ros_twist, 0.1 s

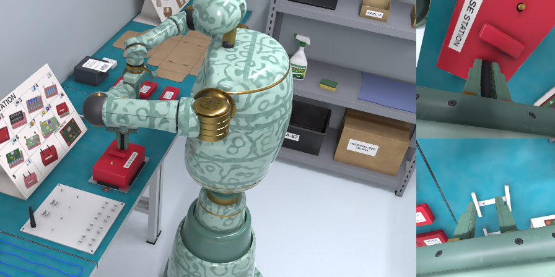R 412 -251 130, 0 0 -100, 12 99 0, 30. L 385 -14 76, 0 0 -100, 99 15 0, 14. Base. Camera -62 1337 1226, 8 -79 -61, -98 -18 10

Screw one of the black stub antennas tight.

right_twist: {linear: {x: 0.000, y: 0.000, z: 0.000}, angular: {x: 0.00, y: 0.00, z: 0.00}}
right_gripper: {position: 0.030}
left_twist: {linear: {x: 0.000, y: -0.001, z: 0.000}, angular: {x: 0.10, y: -0.04, z: -2.24}}
left_gripper: {position: 0.007}
cmd_vel: {linear: {x: 0.000, y: 0.000}, angular: {z: 0.00}}
